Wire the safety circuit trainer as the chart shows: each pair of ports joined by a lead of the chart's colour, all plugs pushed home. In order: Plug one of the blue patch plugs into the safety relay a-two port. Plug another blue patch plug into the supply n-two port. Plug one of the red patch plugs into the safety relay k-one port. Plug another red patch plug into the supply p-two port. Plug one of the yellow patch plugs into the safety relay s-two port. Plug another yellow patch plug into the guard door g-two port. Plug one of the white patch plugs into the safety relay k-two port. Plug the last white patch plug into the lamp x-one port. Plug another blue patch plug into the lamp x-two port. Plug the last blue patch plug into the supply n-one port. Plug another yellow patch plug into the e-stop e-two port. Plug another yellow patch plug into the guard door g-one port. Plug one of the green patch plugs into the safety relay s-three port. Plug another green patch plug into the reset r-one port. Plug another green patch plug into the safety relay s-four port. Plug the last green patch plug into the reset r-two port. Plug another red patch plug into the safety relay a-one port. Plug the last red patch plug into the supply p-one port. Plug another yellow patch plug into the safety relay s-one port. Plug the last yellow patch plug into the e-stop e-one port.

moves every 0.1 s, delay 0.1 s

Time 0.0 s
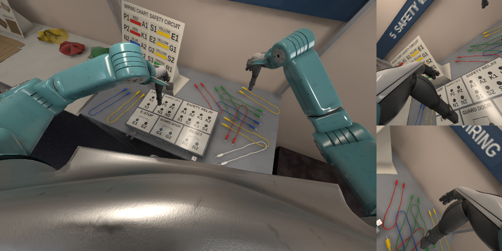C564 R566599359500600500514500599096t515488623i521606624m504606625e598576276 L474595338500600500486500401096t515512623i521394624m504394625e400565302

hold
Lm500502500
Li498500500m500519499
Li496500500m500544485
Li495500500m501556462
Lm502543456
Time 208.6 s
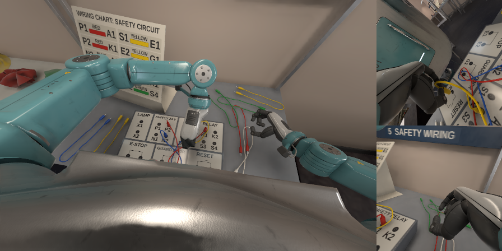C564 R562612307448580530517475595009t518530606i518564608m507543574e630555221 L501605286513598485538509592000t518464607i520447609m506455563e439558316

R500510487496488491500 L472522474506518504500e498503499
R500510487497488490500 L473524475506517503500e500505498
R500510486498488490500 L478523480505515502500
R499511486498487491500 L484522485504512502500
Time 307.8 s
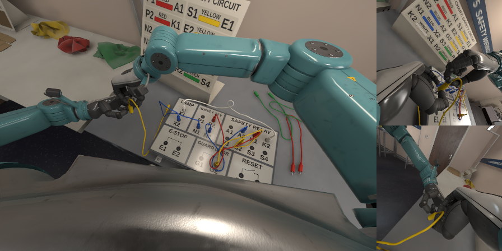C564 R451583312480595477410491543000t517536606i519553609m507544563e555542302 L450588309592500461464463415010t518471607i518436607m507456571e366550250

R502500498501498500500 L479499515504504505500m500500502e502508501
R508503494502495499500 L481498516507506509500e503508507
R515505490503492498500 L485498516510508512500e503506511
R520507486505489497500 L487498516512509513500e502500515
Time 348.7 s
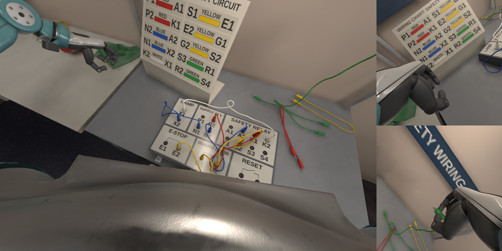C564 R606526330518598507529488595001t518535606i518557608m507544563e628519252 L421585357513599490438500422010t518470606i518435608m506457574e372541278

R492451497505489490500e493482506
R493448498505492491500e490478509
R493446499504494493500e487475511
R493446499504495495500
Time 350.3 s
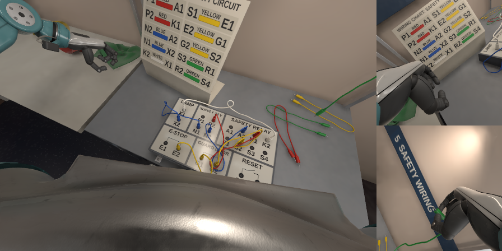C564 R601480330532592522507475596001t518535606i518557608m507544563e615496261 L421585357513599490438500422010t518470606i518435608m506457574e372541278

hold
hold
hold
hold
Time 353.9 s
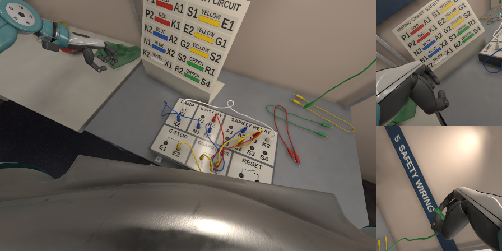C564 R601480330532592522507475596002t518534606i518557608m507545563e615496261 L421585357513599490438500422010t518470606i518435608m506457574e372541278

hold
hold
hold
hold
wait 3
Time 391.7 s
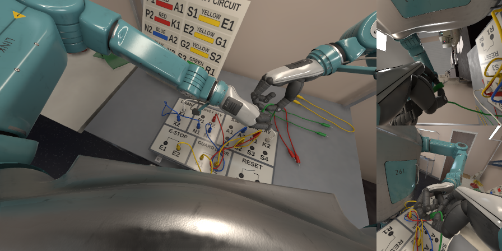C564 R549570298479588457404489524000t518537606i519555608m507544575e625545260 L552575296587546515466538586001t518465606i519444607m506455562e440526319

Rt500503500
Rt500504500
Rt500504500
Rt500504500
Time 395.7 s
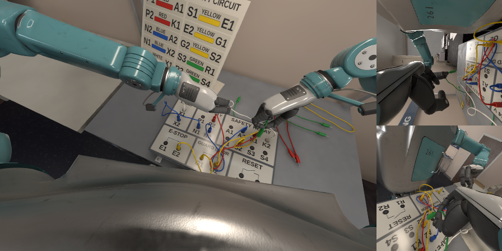C564 R555585291495598479400493493000t518542606i519556608m507545563e628548253 L519572306566566536433531567010t518471606i518435607m507457574e404525311

R507523490512487500500t501510494 L472501514495488507500e475503484
R507524491512487501500 L472502514495488507500e477499484
R506523492511488501500 L471502515495487507500e481495484
R504520494509490501500 L471502516494487507500e482494484
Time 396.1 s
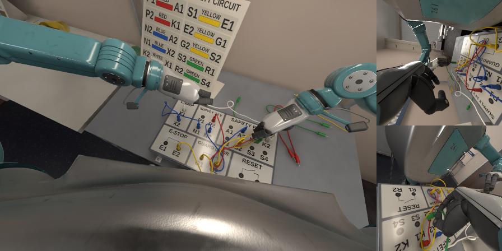C564 R558596288497600496404496473000t518542606i519556608m507545563e629549247 L507574312552575542419527552010t518471606i518435607m507457574e393526304

R503516496506493501500 L471502516493487506500e482495483
R502513498 L472503515493487506500e483496484
R501510499501499500500 L471503515493487506500
L471503516492487505500
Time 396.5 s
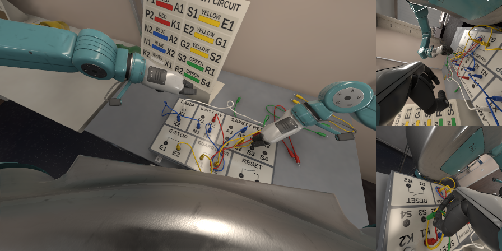C564 R560603286495600505407498463000t518542606i519556608m507545563e630550244 L494575319536583543408523532010t518471606i518435607m507457574e386524297

R500501500 L471502517492487505500
L471503516492487505500
L471503517492486504500
L471504517492486503500
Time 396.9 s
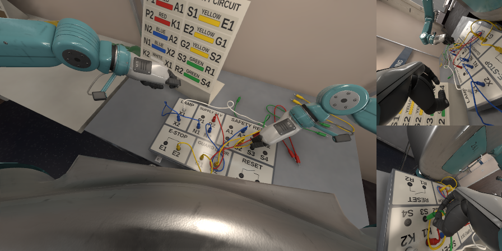C564 R560604286495600506407498463000t518542606i519556608m507545563e630550244 L480576326522590538403519512010t518471606i518435607m507457574e380524290

L470504517491486503500
L470503517491486503500
L471503517491486502500e494499491
L470504517491486502500e493499490
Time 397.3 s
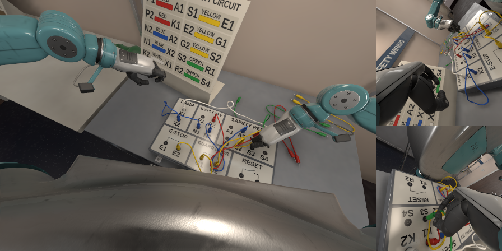C564 R560604286495600505407498463000t518542606i519556608m507545563e630550243 L467578332511595529402515489010t518471606i518435607m507457574e376525284

L470504517491485501500e495501491
L470504517491485500500
L470504517490485500500
L469504517490485500500
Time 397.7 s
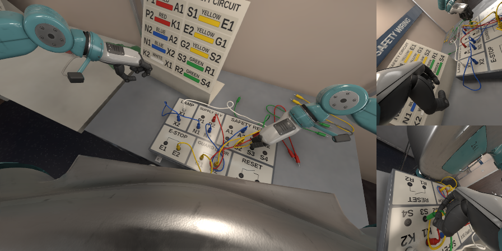C564 R560605286495600505407498463000t518542606i519556608m507545563e630550244 L454580339505598518407511466010t518471606i518435607m507457574e373526280

L469504518491485499500
L469505518491485498500
L469505517491485497500
L470504518491484497500
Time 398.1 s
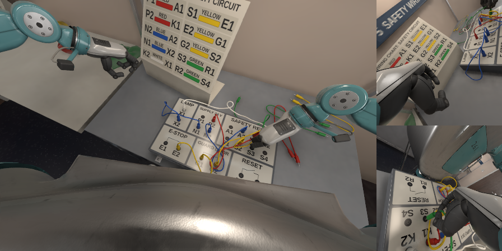C564 R560605286495600505407498463000t518542606i519556608m507545563e630550244 L441582346505600504417506445010t518471606i518435607m507457574e372527278

L469504518491484497500
L469505518491484496500
L472504516493487496500e500497502
L478503513496492498500e501496501
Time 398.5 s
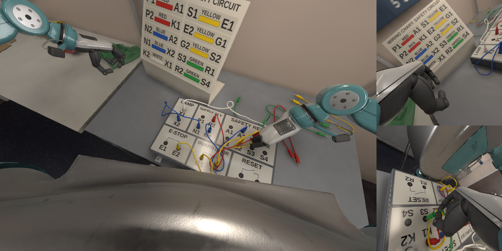C564 R560605286495600505407498463000t518542606i519556608m507545563e630550244 L428584353511599492432502427010t518471606i518435607m507457574e372528278

L486501509e501499501
L494502504500499500500
L498501501
hold
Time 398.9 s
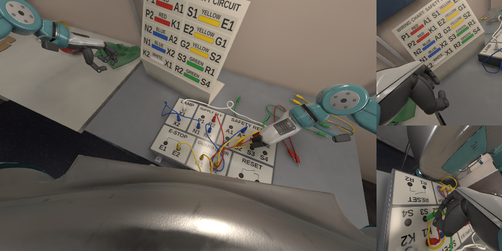C564 R560604286495600505407498463000t518542606i519556608m507545563e630550244 L421585357514598489438500422010t518471606i518435607m507457574e372527279

hold
hold
R500500501499500502500
R500500501498500504500
R499500501498500504500
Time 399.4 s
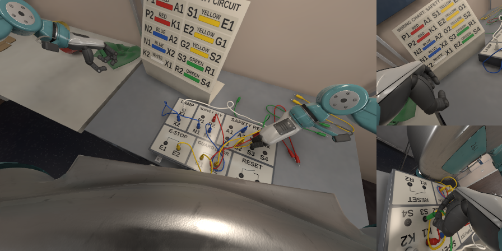C564 R560604286494600505407497463000t518542606i519556608m507545563e630550244 L421585357514598490438501422010t518471606i518435607m507457574e372527279

R499500501498500503500
R500502501
R500504500
R500505499
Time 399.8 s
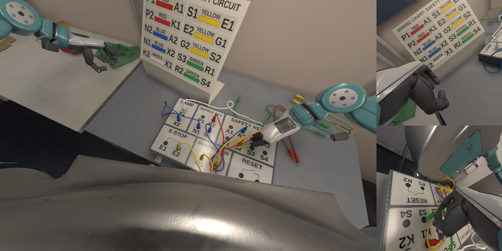C564 R560605287490599502408491463000t518542606i519556608m507545563e630551244 L421585357514598490438501422010t518471606i518435607m507457574e372527279

R500505499
R501505500i502490495
hold
hold
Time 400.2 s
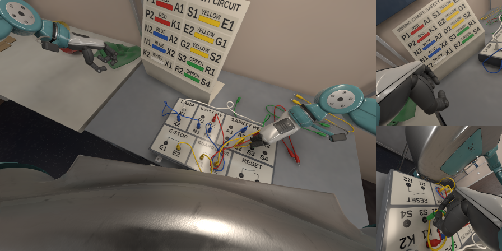C564 R559605287490599502408491463000t518542605i519556607m507545563e630551244 L421585357514598490438501422010t518471606i518435607m507457574e372527279

hold
R500501500
R501499500499500500500
R501498500498500500500
R501498500497500500500
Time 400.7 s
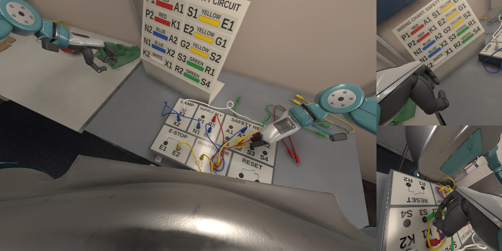C564 R560605287490599502408491463000t518542606i519556608m507545563e630551244 L421585357514598490438501422010t518471606i518435607m507457574e372527279

R501500500
R501502500
R500503500
R500504500
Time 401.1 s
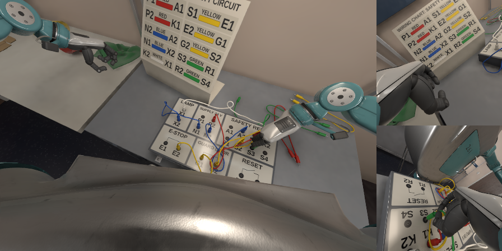C564 R560605286490599499408490463000t518542606i519556608m507545563e629552244 L421585357514598490438501422010t518471606i518435607m507457574e372527279

R500503500
R500502500
hold
hold
R500502500
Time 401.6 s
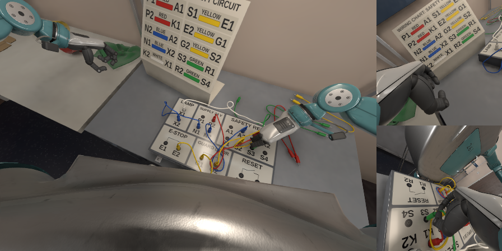C564 R560606287490599499408490463000t518542606i519556608m507545563e629552244 L421585357514598490438501422010t518471606i518435607m507457574e372527279

R500503500
R500504500
hold
R500503500
hold
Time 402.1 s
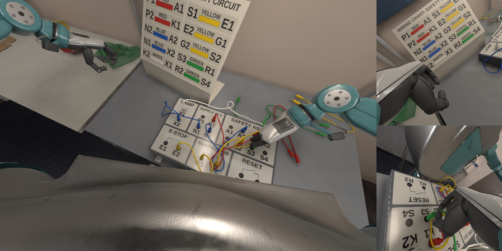C564 R560607287490599499408490463000t518542606i519556608m507545563e629552245 L421585357514598490438501422010t518471606i518435607m507457574e372527279

hold
hold
Rt501504497i501495497m500500503
Rt500494500i499504499m500499506
Rt499487501i498510500m499499510
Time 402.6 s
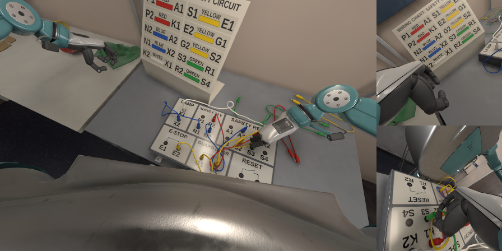C564 R560607287490599499408490463000t518542606i519556607m507545564e629552245 L421585357514598490438501422010t518471606i518435607m507457574e372527279

Rt499487500i498512501m499499508
Rt499488502i499509501m500499505
Rt500494500i500503500m500500504
Rm500501504
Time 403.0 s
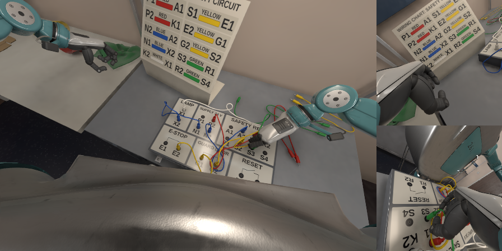C564 R560607287490599499408490463012t517528606i517568608m506543572e629552245 L421585357514598490438501422010t518471606i518435607m507457574e372527279

Rt501500500m500501504
Rt500501500m500501503
hold
hold
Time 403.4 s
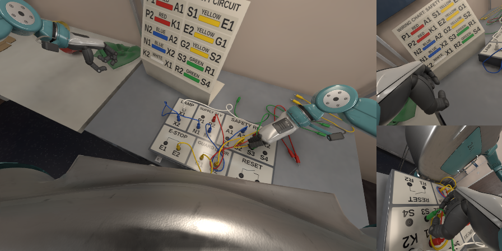C564 R560607287490599499408490463013t517527606i518567608m506544576e629552245 L421585357514598490438501422010t518471606i518435607m507457574e372527279

R500500500500500499500m500501500
R499500500500500497500
R499500501500500496500
R499500501500500495500t500499500m499500500
R499499501500500495500m500500499
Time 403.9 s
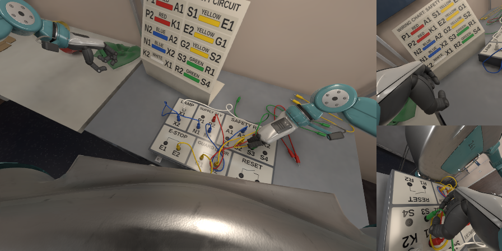C564 R560607287493600499407493463013t517527606i518567608m506544576e629553246 L421585357514598490438501422010t518471606i518435607m507457574e372527279

R499499501501500496500
Rm500499499
R500500500500500500500
hold
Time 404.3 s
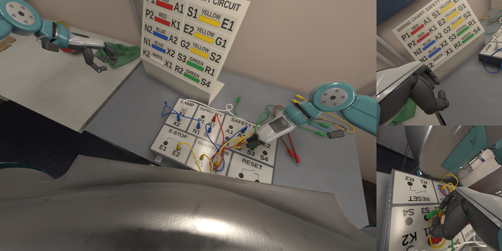C564 R560607287499600500407499463014t517527606i518567608m506544574e628553247 L421585357514598490438501422010t518471606i518435607m507457574e372527279

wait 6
Rm500501501
hold
Rm501501501
hold
R500501499
R500502499
R500504497
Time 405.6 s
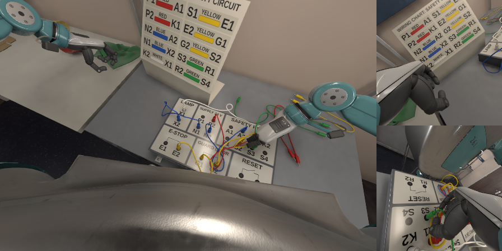C564 R560607287498600500407498463014t517527606i518567608m507544575e628553247 L421585357514598490438501422010t518471606i518435607m507457574e372527279

R500506496499500500500m499500500
R500505496m499499500e501498499
R500503497
R501502499
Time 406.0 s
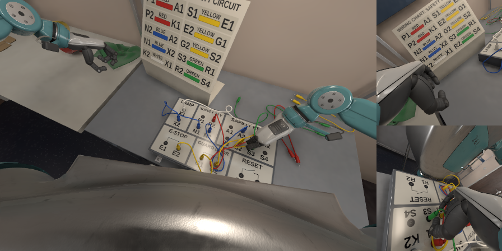C564 R560608286498600499407498463014t517527606i518567608m506544574e628553247 L421585357514598490438501422010t518471606i518435607m507457574e372527279

R501502499
hold
R500501499500499500500
hold
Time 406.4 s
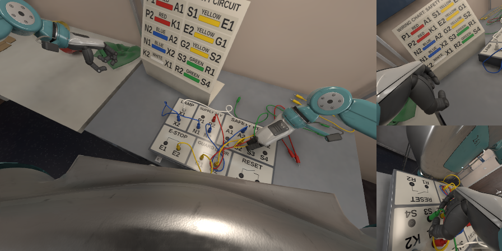C564 R560609285498600499407498463013t517527606i518567608m506543573e629552246 L421585357514598490438501422010t518471606i518435607m507457574e372527279

Rm500501502
hold
Rt500505500i500495500m500501501
hold
Ri500495500
Ri500495500
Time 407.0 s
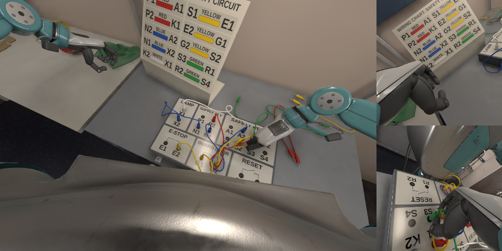C564 R560609285498600499407498462009t517530606i518564608m506544574e629552247 L421585357514598490438501422010t518471606i518435607m507457574e372527279

Rt500501500i500495500m500500501
Rt501501500i501495500
Rt501503500i501495500
Rt500503500i501495500
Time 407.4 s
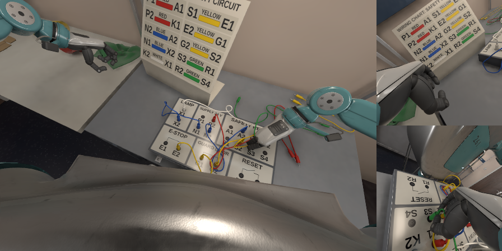C564 R560609285498600499407498462004t517532606i518559608m506544574e629552247 L421585357514598490438501422010t518471606i518435607m507457574e372527279

Rt500504500i501495500
Ri500495500
Rt500503500i500500499
Rt500499500i500498499
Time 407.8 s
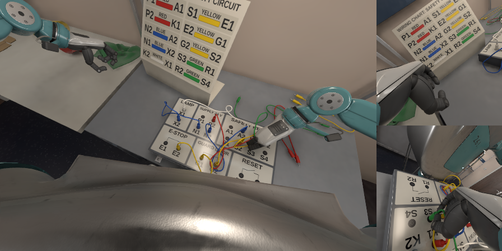C564 R560609285498600499407498462000t518536607i519554609m506543574e629552247 L421585357514598490438501422010t518471606i518435607m507457574e372527279

Rt500503498i501494497m500500499
Rt501507496i502490495m500500497
Rt501510495i502489494
Rm500500497
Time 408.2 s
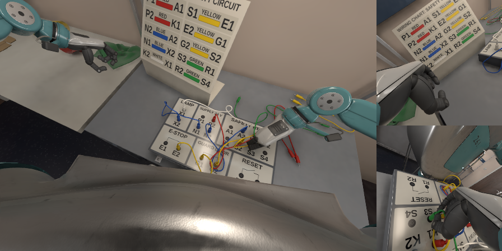C564 R560609285498600499407498462000t518536607i520553608m506543572e629552246 L421585357514598490438501422010t518471606i518435607m507457574e372527279

Rt501511494m500500497
Ri501489493m500500497
Rm500500497
hold
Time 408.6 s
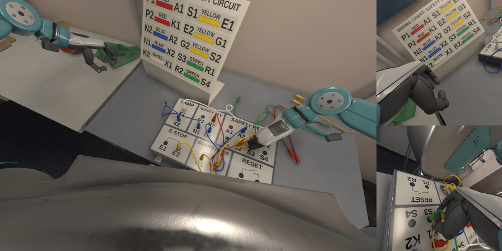C564 R560609285498600499407498462000t517536607i519553608m506544568e629552247 L421585357514598490438501422010t518471606i518435607m507457574e372527279

Rm500500497
hold
hold
R501501502t502513493i502487492m500501498
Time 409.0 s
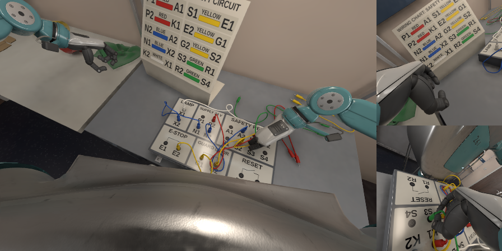C564 R560609285498600499407498462000t517536607i520553608m506544565e629552247 L421585357514598490438501422010t518471606i518435607m507457574e372527279

R501502503t502515491i502486490
R501505502501500499500
R501509501i503485490
R501512500
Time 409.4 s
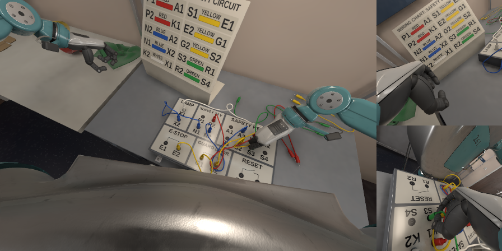C564 R560609286499600499407499462000t517535606i519553608m506545563e629553247 L421585357514598490438501422010t518471606i518435607m507457574e372527279

R501514500
R502516500
R502517500
hold
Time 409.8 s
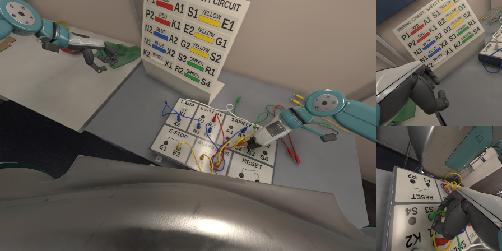C564 R560611286499600500407499462000t517535606i519553607m506545563e628554247 L421585357514598490438501422010t518471606i518435607m507457574e372527279

hold
hold
R503507499t502513495i502489495
R503502499t501501502i500503500m500500502
R503499499t498486503i497520502m500499507
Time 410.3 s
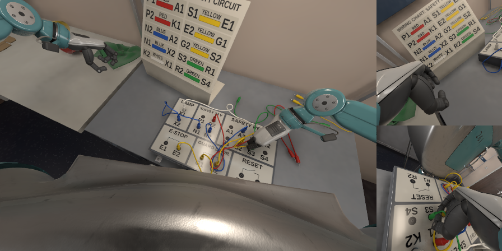C564 R560611286499600500407499462000t517535606i519553607m506545563e628554247 L421585357514598490438501422010t518471606i518435607m507457574e372527279

R502495499t498480503i497525502
R500487500t498480502i496523501m500500507 L500499500
R499479501500501500500t500488501i498511500m500500508
R500471505500504500500t501496499m500500505
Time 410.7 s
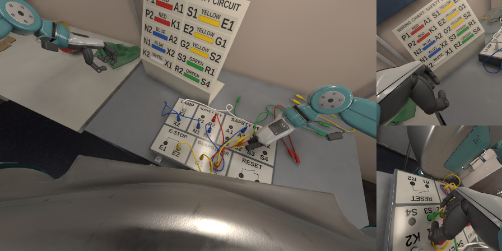C564 R560607286499600499407499462029t515517609i516578609m506544571e628552247 L421585357514598490438501422010t518471606i518435607m507457574e372527279

R501467512500507500500m500500502
R502471525500511500500
R504480538500514500500
R505493546499515500500e493501520
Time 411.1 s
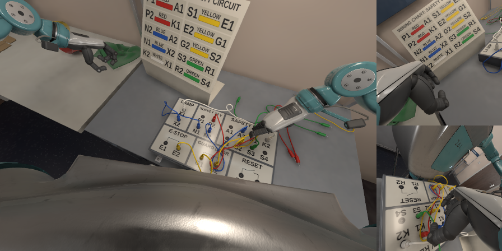C564 R561595294500600500403499475032t516515608i515579609m506544575e629549249 L421585357514598490438501422010t518471606i518435607m507457574e372527279

R504504549500515500500e491503522
R504511549501516500500
R504515548501516500500
R504518547500516500500
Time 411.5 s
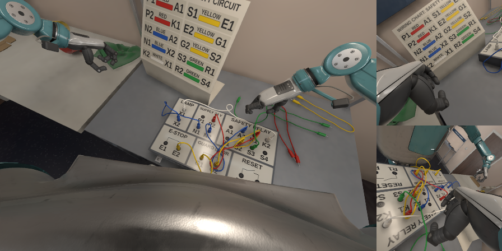C564 R562596312499600499400499494032t516515608i515579609m506544574e625551258 L421585357514598490438501422010t518471606i518435607m507457574e372527279

R504520546500516499500
R504522545501516499500
R504524544501516499500
R505525543501516499500
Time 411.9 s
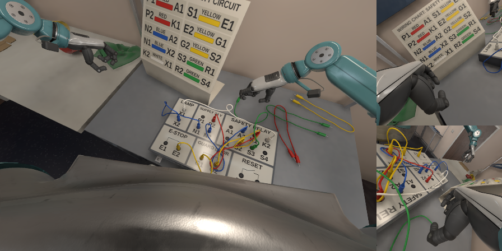C564 R564605334499600499402499521032t516515608i515579609m506544574e618555267 L421585357514598490438501422010t518471606i518435607m507457574e372527279

R504526543501515499500e480508520
R504528542501515499500e477508521
R504529540501515499500e475509520
R503525529501512500500e480508514
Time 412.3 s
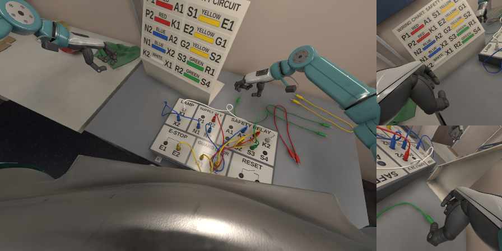C564 R566616352499600498409500542032t516515608i515579609m506544574e609559276 L421585357514598490438501422010t518471606i518435607m507457574e372527279

R502518518501508499500
R501510508501505499500
R500505503
hold
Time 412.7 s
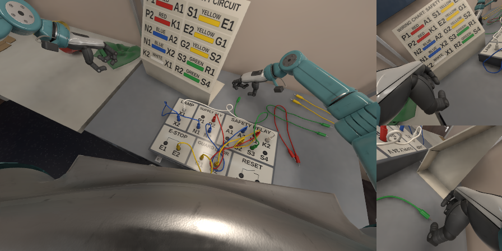C564 R567622359499600499414500552032t516515608i515579609m506544574e602561281 L421585357514598490438501422010t518471606i518435607m507457574e372527279

hold
hold
Rt501505498i501494498
R500501499t501511499i501489499
R499502498t501511499i501489499
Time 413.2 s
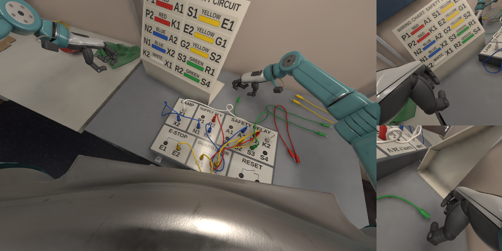C564 R567623359500600499414500552028t516517607i516577608m506544574e602562281 L421585357514598490438501422010t518471606i518435607m507457574e372527279

R499503498t501509500i501492500
R499506497501500500500t500501499i501498499m500500499
R498511495t499495500i500498500m500500499
R498517494t500499499i500497500m500500501
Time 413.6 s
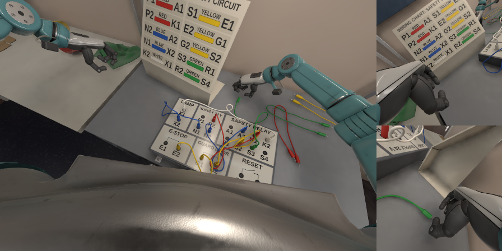C564 R566625357500600500414500552014t517526607i517568607m506544574e603562280 L421585357514598490438501422010t518471606i518435607m507457574e372527279

R498520495500499500500t500502500m500500501
R498517497t501504500
R499512499t500504500
R500506500t500503499i500496499m500500499
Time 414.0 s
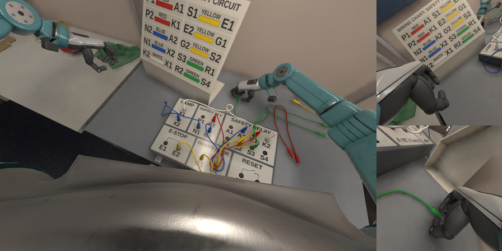C564 R566632356500600500414500551013t517526607i517565608m506543575e602566279 L421585357514598490438501422010t518471606i518435607m507457574e372527279

Rt501507497i502492496m500500497
Rt500501500i500499500m500501500
Rt500500501i499503501m500500501
hold
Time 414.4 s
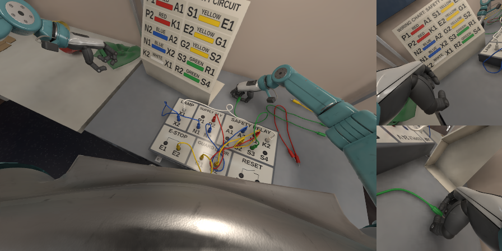C564 R566633356500600500414500551006t517531605i518561606m506544573e601567279 L421585357514598490438501422010t518471606i518435607m507457574e372527279

hold
hold
hold
Rt501505500i501495500 L510498494501504502500t500501500i500499500
